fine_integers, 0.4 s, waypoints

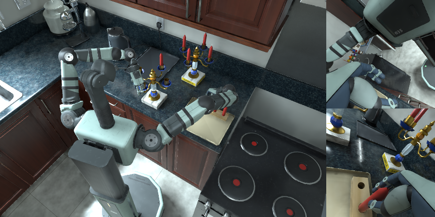R 567 -394 102, -15 21 -97, 81 58 0, 13, tips 13 25 104, 21 49 106, 5 51 105, -8 34 51. L 360 -13 273, 0 -1 -100, 68 73 0, 44, tips 13 -11 105, 20 -68 105, 5 -67 105, -8 -34 55. Base. Camera -417 -447 1212, 58 21 -78, 33 -94 -1
56668,-39355,10231,-13295,-25798,-1706,1289,1269,2455,10445,2065,4881,10565,490,5129,10543,-810,3366,5100,35989,-1260,27299,11465,29210,-68,4434,1267,-1067,10471,1965,-6773,10520,503,-6748,10543,-825,-3356,5538,0,0,0

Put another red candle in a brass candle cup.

55971,-35840,16667,-12698,-26059,-1656,0,1369,3607,10144,1936,4323,10378,498,4581,10294,-809,3416,4840,35976,-1255,27308,11464,29209,-68,4462,1248,-1047,10469,1944,-6778,10500,478,-6838,10539,-825,-3364,5488,5,6,3
